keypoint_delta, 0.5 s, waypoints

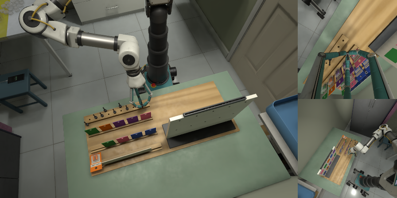R -64 808 371, 10 95 -29, 40 -30 -87, 10, tips 0 -10 199, 10 6 199, -11 7 199. Base. Camera 889, -3 90 44, 100 4 0

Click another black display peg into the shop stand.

R580507528534455406521447432t500508498i490494496m508495497 B500500500
